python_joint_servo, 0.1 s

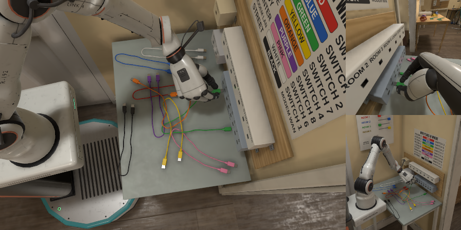R joints -24 38 109 125 -63 29, 679 52 125, 62 -7 -78, -14 -99 -2, 1, tips 22 50 176, 23 82 178, 9 63 93, -15 60 82, -31 58 74. Torso joints 556. Camera 451 -270 920, 7 32 -95, 97 -24 -1
arm.servo_j([-0.417, 0.658, 1.907, 2.187, -1.094, 0.509])
arm.gripper.move(0.001)
arm.move_thumb(0.022, 0.050, 0.176)
arm.move_index(0.023, 0.082, 0.178)
arm.move_middle(0.009, 0.063, 0.093)
arm.move_ring(-0.015, 0.060, 0.082)
arm.move_little(-0.031, 0.058, 0.074)
torso.move(0.556)

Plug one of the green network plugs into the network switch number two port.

arm.servo_j([-0.409, 0.662, 1.884, 2.215, -1.097, 0.459])
arm.gripper.move(0.000)
arm.move_thumb(0.024, 0.056, 0.175)
arm.move_index(0.023, 0.076, 0.176)
arm.move_ring(-0.015, 0.061, 0.081)
arm.move_little(-0.030, 0.059, 0.074)
